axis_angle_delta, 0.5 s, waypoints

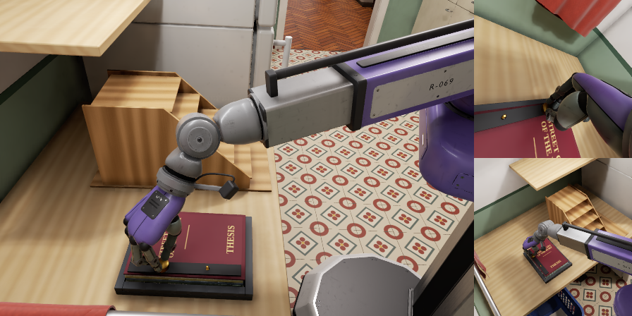R 531 494 67, -1 0 -100, 32 95 0, 6, tips 14 37 120, 23 59 122, 6 57 121, -8 29 67, -17 31 58. Base. Camera 288 774 576, 29 -73 -62, -92 -40 4

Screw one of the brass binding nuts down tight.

position: -0.1 0.0 -0.4; rotation: -0.01 -0.01 -1.00 48.4; gripper: 0.0; thumb: 0.3 1.2 -0.5; index: 0.0 -0.5 -0.2; middle: 0.0 -0.5 -0.2; ring: 0.0 0.0 -0.3; little: 0.0 0.0 -0.1
base: 0.0 0.0 0.0
